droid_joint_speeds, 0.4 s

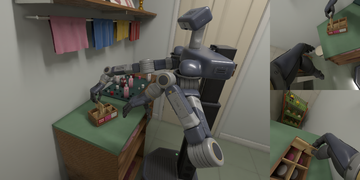R joints -43 91 111 55 -59 -61 -81, 633 56 147, 4 9 -100, 59 80 9, 0, tips 16 39 124, 24 53 126, 6 53 125, -10 43 56, -22 41 51. L joints 100 63 -54 144 80 -101 29, 293 294 264, 0 0 -100, -100 0 0, 96, tips 15 12 123, 21 -106 124, 4 -106 125, -13 -107 122, -28 -104 102. Torso joints 579. Base. Camera 217 838 678, 15 -88 -45, -98 -19 4

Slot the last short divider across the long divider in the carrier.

[0.02, -0.05, 0.01, -0.05, 0.02, 0.01, 0.00, 1.00, 0.000, 0.000, 0.000, 0.000, 0.000, 0.000, 0.000, 0.000, 0.000, 0.000, 0.000, 0.000, 0.000, 0.000, 0.000, 0.00, 0.00, 0.00, 0.00, 0.00, 0.00, 0.00, 0.00, 0.000, 0.000, 0.000, 0.000, 0.000, 0.000, 0.000, 0.000, 0.000, 0.000, 0.000, 0.000, 0.000, 0.000, 0.000, 0.000, 0.000, 0.000, 0.000]
